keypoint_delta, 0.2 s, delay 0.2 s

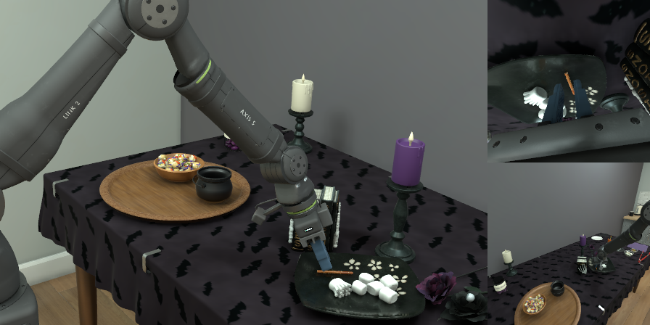R 191 686 1218, 42 91 1, -1 0 100, 19. Camera 1486, 2 37 93, 100 -4 0

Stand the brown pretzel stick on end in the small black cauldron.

R500510500500500505500500496
